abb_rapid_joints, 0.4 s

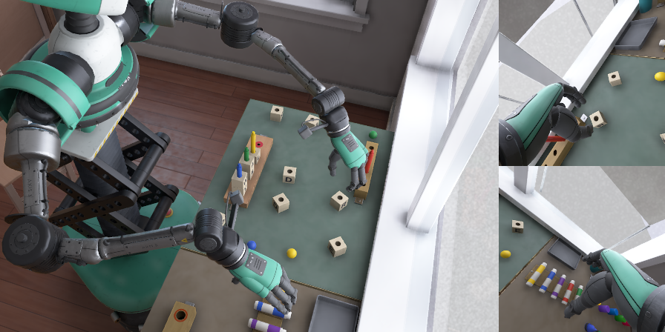R joints 63 63 -47 93 60 -68 24, 602 -358 192, 0 -1 -100, 100 0 0, 96, tips 15 -12 123, 21 106 124, 4 106 125, -13 107 122, -28 104 102. L joints 90 15 -90 50 82 -46 9, 702 37 116, -3 -3 -100, -88 48 1, 46, tips 15 -17 125, 23 -77 125, 6 -77 126, -10 -40 66, -21 -39 60. Torso joints 224. Base. Camera 708 -805 1157, -19 60 -78, 95 31 1
T_ROB_R: MoveAbsJ [63.4,62.8,-46.8,93.0,60.3,-67.6,23.9], vmax, fine, tool0;
T_ROB_R: g_MoveTo 96.0;
T_ROB_R: Set_thumb [15.0,-12.0,123.1];
T_ROB_R: Set_index [21.1,105.7,124.2];
T_ROB_R: Set_middle [4.0,106.3,125.3];
T_ROB_R: Set_ring [-12.5,106.7,121.6];
T_ROB_R: Set_little [-28.1,104.4,102.2];
T_ROB_L: MoveAbsJ [89.6,15.0,-90.0,49.8,81.8,-46.3,8.8], vmax, fine, tool0;
T_ROB_L: g_MoveTo 45.5;
T_ROB_L: Set_thumb [14.8,-16.5,124.6];
T_ROB_L: Set_index [23.5,-77.2,125.2];
T_ROB_L: Set_middle [6.1,-76.9,125.7];
T_ROB_L: Set_ring [-9.7,-40.1,66.0];
T_ROB_L: Set_little [-21.4,-38.7,59.8];
Set_torso [224.3];
Set_base [0.0,0.0,0.0];

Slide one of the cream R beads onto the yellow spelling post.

T_ROB_R: MoveAbsJ [63.4,62.8,-46.8,93.0,60.4,-67.6,23.9], vmax, fine, tool0;
T_ROB_R: Set_thumb [14.9,-12.0,123.1];
T_ROB_L: MoveAbsJ [84.8,10.3,-89.3,41.1,81.0,-41.6,2.3], vmax, fine, tool0;
T_ROB_L: g_MoveTo 45.8;
T_ROB_L: Set_thumb [14.9,-16.4,124.6];
T_ROB_L: Set_index [23.5,-77.6,125.2];
T_ROB_L: Set_ring [-9.8,-40.3,65.9];
T_ROB_L: Set_little [-21.2,-38.7,59.8];
